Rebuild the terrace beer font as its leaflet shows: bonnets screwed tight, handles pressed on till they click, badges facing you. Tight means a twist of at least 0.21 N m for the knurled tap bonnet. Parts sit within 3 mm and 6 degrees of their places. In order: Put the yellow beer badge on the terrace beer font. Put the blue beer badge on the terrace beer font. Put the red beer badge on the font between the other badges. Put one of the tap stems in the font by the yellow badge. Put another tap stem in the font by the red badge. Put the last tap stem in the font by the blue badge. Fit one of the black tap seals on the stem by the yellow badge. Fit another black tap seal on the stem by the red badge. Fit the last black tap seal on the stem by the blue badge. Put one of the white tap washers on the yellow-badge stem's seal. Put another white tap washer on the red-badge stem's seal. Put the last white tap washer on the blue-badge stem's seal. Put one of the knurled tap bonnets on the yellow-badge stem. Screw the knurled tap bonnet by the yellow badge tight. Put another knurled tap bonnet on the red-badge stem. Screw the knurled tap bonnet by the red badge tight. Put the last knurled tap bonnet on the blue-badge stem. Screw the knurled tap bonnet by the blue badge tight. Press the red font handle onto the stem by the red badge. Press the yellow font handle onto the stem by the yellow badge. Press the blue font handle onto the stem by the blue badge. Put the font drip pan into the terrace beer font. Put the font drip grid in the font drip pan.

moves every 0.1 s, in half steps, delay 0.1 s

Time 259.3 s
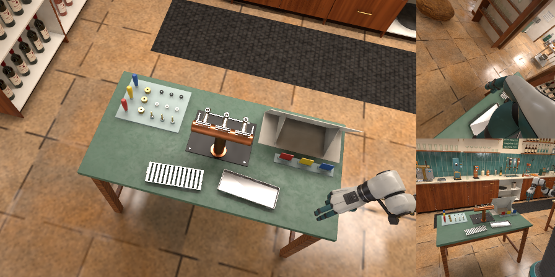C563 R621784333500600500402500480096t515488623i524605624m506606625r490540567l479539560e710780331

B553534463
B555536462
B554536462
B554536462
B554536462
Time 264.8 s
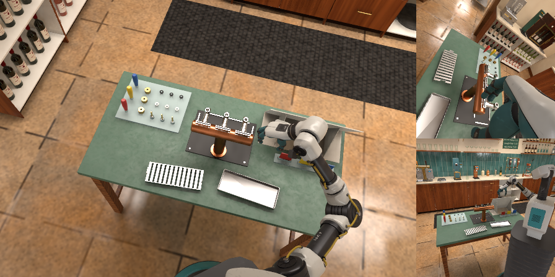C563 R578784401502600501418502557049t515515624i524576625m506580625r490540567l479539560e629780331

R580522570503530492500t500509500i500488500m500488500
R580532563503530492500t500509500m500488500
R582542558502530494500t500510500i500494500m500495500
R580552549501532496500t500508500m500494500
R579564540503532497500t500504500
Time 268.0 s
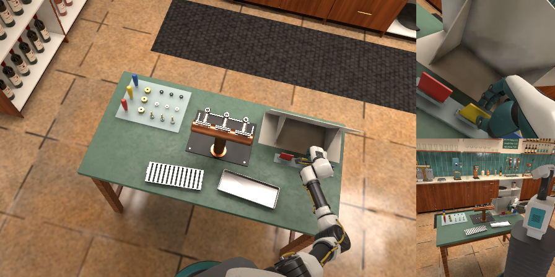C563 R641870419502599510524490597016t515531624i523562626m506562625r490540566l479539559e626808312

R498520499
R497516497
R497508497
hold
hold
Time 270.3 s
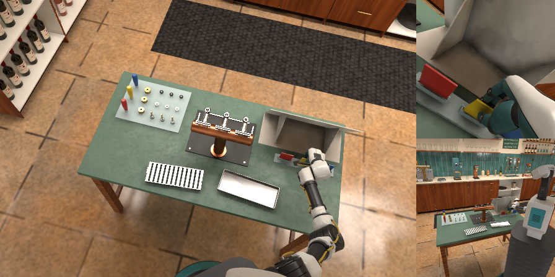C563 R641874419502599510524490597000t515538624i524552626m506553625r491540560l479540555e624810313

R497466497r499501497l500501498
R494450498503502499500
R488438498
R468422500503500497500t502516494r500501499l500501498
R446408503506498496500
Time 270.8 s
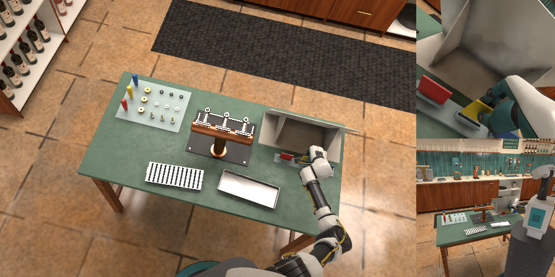C563 R640863419503599511525488596000t515538624i524552625m506553625r490540557l478541553e631803310

R431406504506498496500
R424412506506500496500r500502499
R420418506506500496500
R415420507506500496500
R415422507506498496500
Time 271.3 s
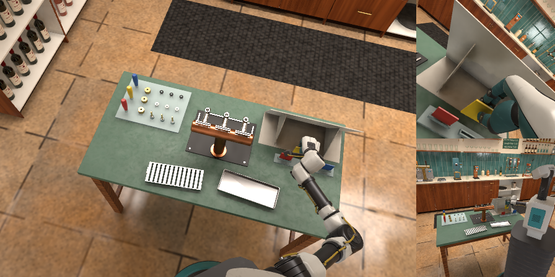C563 R621841421508598517523481595000t515538624i524552625m506553625r490543556l478542551e633800311

R413424508506498496500
R412426510506500496500
R408428510506500496500
R408432510505500493500
R404432509505500493500
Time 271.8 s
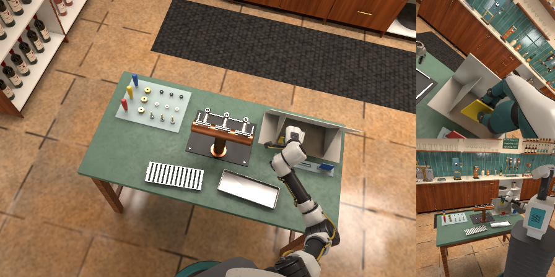C563 R599822424511597523522475594000t515538624i524552625m506553625r490543556l478542551e611814321

R404436509505500493500
R402442508506500496500
R397450509506500496500
R394458508506500494500
R396474508505500493500
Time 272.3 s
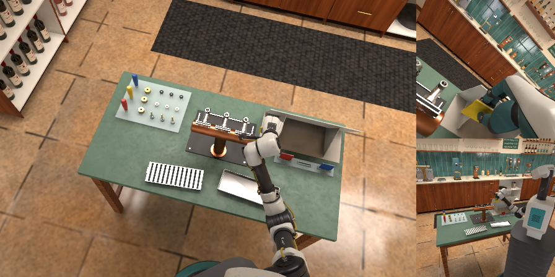C563 R573807427516595527521470593000t515538624i524552625m506553625r490543556l478542551e574818331

R401492506504500495500
R429514503506498496500
R458530500
R486534497
R497524497
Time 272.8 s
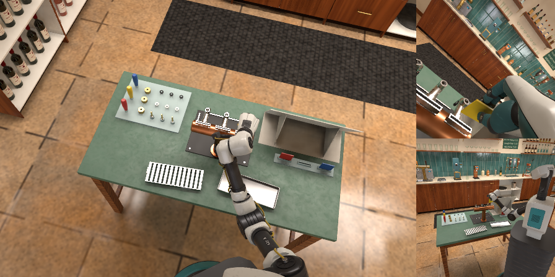C563 R554810429520593530519466592000t515538624i524552625m506553625r490543556l478542551e557819328

R501512498
hold
hold
hold
hold
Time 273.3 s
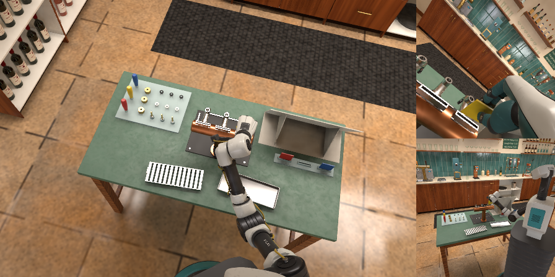C563 R555813429519593530519466592000t515538624i524552625m506553625r490543556l478542551e558820327

hold
R501496496
hold
R499496496i497491496m500494497
hold
hold
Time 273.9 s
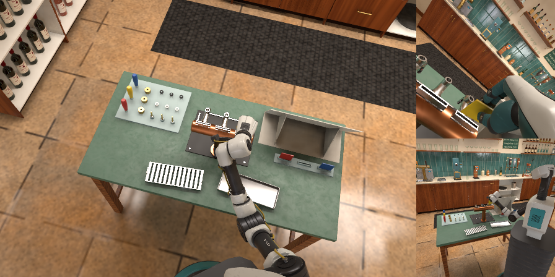C563 R555813428519593530519466592000t515538624i524552625m506553625r490543556l478542551e558820327

hold
R501500498503502503500
R501504498504502506500
R501506496
R501506496
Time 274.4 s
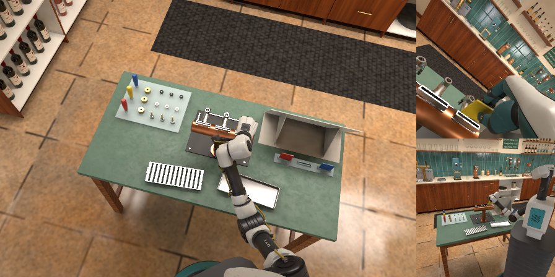C563 R555814429517593532521465591000t515538624i523552625m506553625r490543556l478542551e559821326

R499504497
R499502497
R498500495
hold
R498498495
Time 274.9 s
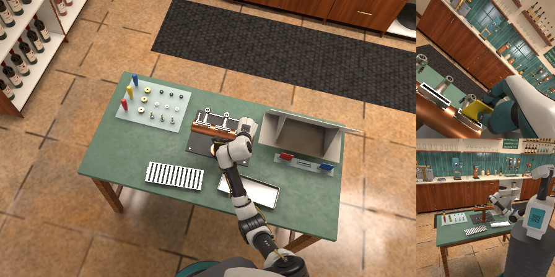C563 R555815428517593532521465591000t515538624i523552625m506553625r490543556l478542551e559821325

R497498497500502500500
R496496501493502502500
R498494506486502504500
R499494508481502506500
R499496508481502506500
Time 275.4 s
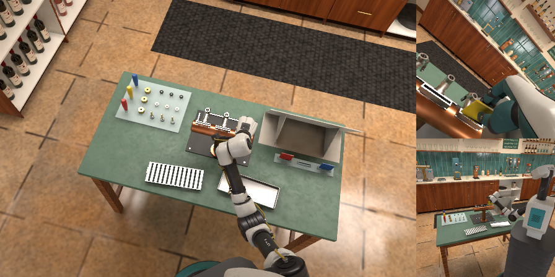C563 R555816429515596524523473594000t515538624i523552625m506553625r490543556l478542551e559818329

R499496508481502506500
R502498507484502505500
R502498505489502507500
R504500501492500510500
R505502498496500511500
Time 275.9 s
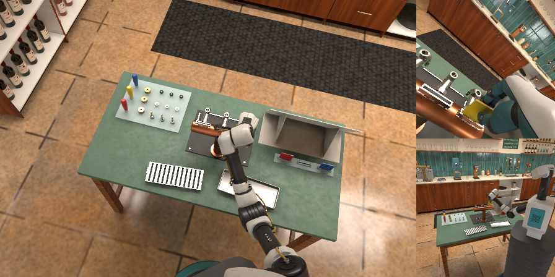C563 R555816431509599510525487596000t515538624i523552625m506553625r490543556l478542551e559812335

R506502496501500511500
R506506496503500510500
R506506496503500510500
R503506497502500507500
R501502496
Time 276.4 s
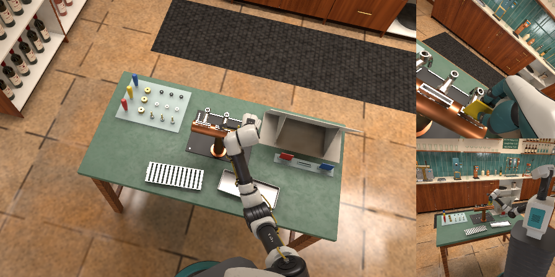C563 R557819431501599511527489596000t515538624i523552625m506553625r490543556l478542551e564814335

R499500496502500501500
hold
hold
Rt501509497i499495498m500497498
Rt500501500i500499500m500499500
Rt500498500i500502500m500502500
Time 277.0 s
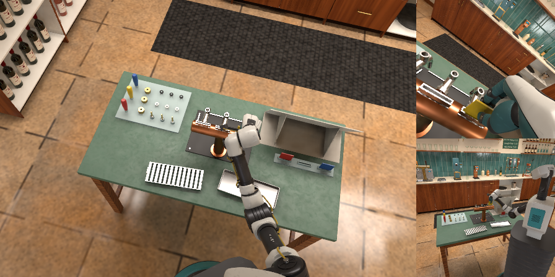C563 R557819431501599512527488596000t515538624i524552625m506553625r490543556l478542551e565815334

Rt500496500i500504500m500504500
Rt500493500i501511501m500509500r500499502l500499501
Rt500493500i500510500r500498504l500498504
R499496497t500497500i500506499r500499503l500499503
Ri499501499r500499506l501499505
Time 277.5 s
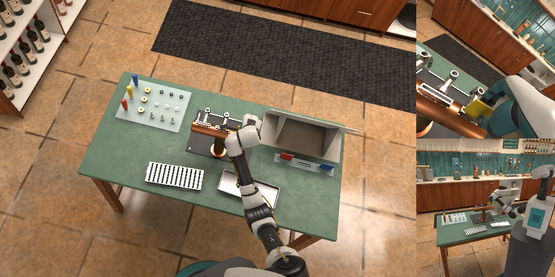C563 R557819431501599512527488596017t515531624i524562626m506562625r490541559l478540553e565815334

R499488497r500499505
R499472497r500500504l500500503
R501454498r500500502l500500502
R504444499r500500502l500500502
R522440503
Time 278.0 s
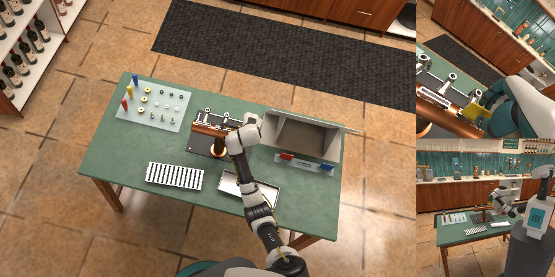C563 R557813431501599512527488596016t515531624i523562625m506563625r490541564l478540558e564812337

R556448509
R587462511498500499500r500500501
R605482509499500497500l501499501
R611500504499500497500
R611512498499500496500
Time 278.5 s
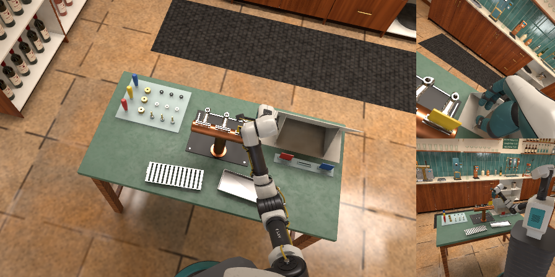C563 R576805434502599511526489596016t515531624i523562625m506563625r490540566l479539559e583807341

R604520492499500496500
R599530488499500496500
R600536486499500496500
R599542483499500497500
R600546480499500497500
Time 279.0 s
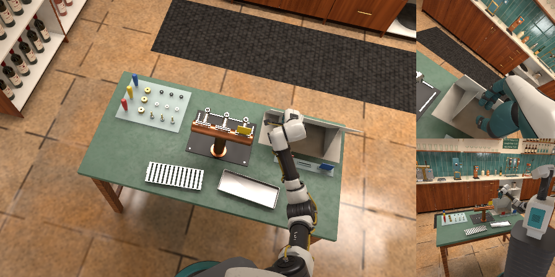C563 R604813432505599510526489596016t515531624i523562625m506563625r490540566l479539560e611804332

R596550478
R593552475
R591554474
R588556473
R586560471501500503500
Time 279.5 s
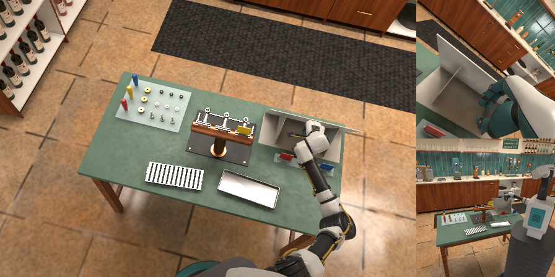C563 R629828427506599509526489596016t515531624i523562625m506563625r490540566l479539560e635791318

R584564470
R583564469501498503500
R579566468501498503500
R579568466501500503500
R573572466501500503500
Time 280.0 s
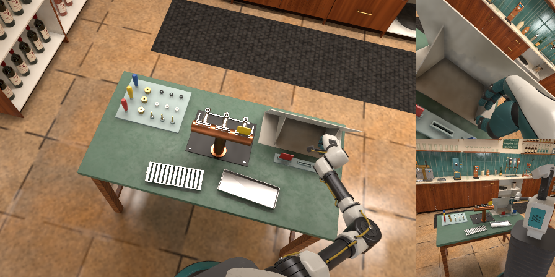C563 R651846419504599510525489596016t515531624i523562625m506563625r490540566l479539560e643783311

R564574467
R552568471
R532554481
R513542487
R500534494
